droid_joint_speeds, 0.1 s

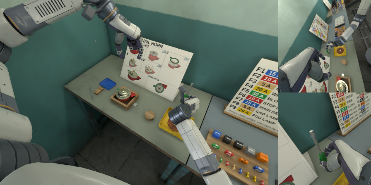R joints 26 2 -45 84 -35 -70 131, 657 -15 76, 71 38 -59, 47 -88 0, 19, tips 15 29 124, 23 63 126, 6 63 124, -10 43 56, -22 41 51. L joints 106 63 -88 100 120 -73 -33, 511 242 368, 0 -1 -100, -34 94 0, 32, tips 15 -14 124, 15 -79 125, 6 -44 74, -10 -40 66, -21 -39 60. Torso joints 775. Base. Head 24 48. Camera 122 32 645, 61 27 -74, 41 -91 0

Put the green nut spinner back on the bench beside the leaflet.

[0.06, -0.08, 0.03, -0.11, 0.18, -0.19, -0.27, 0.96, 0.000, 0.000, 0.000, 0.000, 0.000, 0.000, 0.000, 0.000, 0.000, 0.000, 0.000, 0.000, 0.000, 0.000, 0.000, 0.00, 0.00, 0.00, 0.00, 0.00, 0.00, 0.00, 0.66, 0.000, 0.000, 0.000, 0.000, 0.000, 0.000, 0.000, 0.000, 0.000, 0.000, 0.000, 0.000, 0.000, 0.000, 0.000, 0.000, 0.000, 0.000, 0.00, 0.00, 0.00]
